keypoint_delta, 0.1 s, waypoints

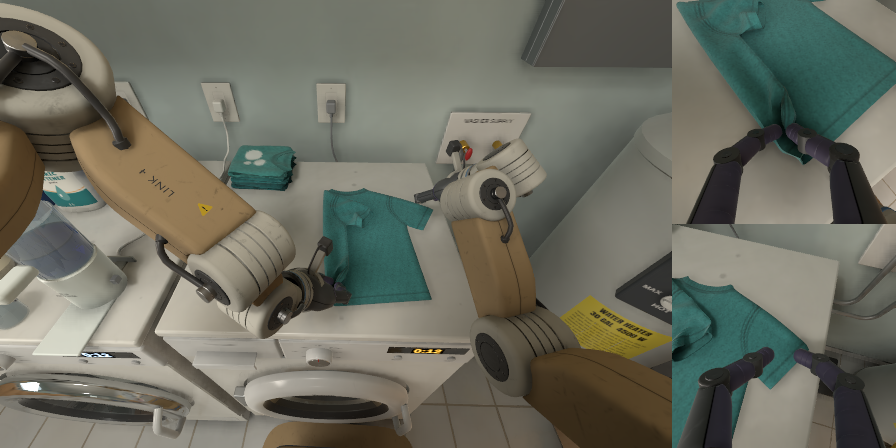R 217 405 473, -14 76 63, 98 0 22, 20, tips 0 -19 146, 0 18 146. L -6 458 280, 35 76 54, 84 0 -54, 4, tips 0 10 146, 0 -10 146. Base. Head 3 46. Camera 478, 0 72 69, 100 0 0

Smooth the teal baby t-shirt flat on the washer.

R501500499495499500504499502t500498501i500500500 L501502499511500493495500504t500507501i500496500 B500500500 E499500
